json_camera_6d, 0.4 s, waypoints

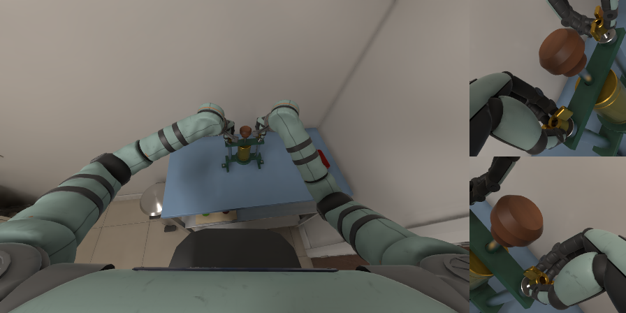R 104 -86 633, -1 57 82, -20 -81 55, 10, tips 13 27 104, 20 49 105, 5 50 105. L -24 -73 632, 0 57 82, -34 77 -54, 9, tips 12 -26 104, 20 -49 106, 5 -47 105. Base. Camera 685, 0 -57 -82
{"right": {"position": [0.104, -0.086, 0.633], "rotation": [-0.979, 0.164, -0.121, -0.204, -0.807, 0.554], "gripper": 0.010, "thumb": [0.013, 0.027, 0.104], "index": [0.020, 0.049, 0.105], "middle": [0.005, 0.050, 0.105]}, "left": {"position": [-0.024, -0.073, 0.632], "rotation": [0.940, 0.280, -0.197, -0.342, 0.772, -0.536], "gripper": 0.009, "thumb": [0.012, -0.026, 0.104], "index": [0.020, -0.049, 0.106], "middle": [0.005, -0.047, 0.105]}, "base": [0.000, 0.000, 0.000]}

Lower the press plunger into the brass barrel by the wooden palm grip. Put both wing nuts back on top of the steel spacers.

{"right": {"position": [0.104, -0.083, 0.639], "rotation": [-0.979, 0.166, -0.121, -0.205, -0.806, 0.555], "gripper": 0.000, "thumb": [0.015, 0.039, 0.101], "index": [0.019, 0.043, 0.103], "middle": [0.005, 0.044, 0.102]}, "left": {"position": [-0.025, -0.073, 0.633], "rotation": [0.940, 0.280, -0.196, -0.342, 0.771, -0.537], "gripper": 0.000, "thumb": [0.015, -0.038, 0.101], "index": [0.017, -0.037, 0.102], "middle": [0.005, -0.045, 0.104]}, "base": [0.000, 0.000, 0.000]}
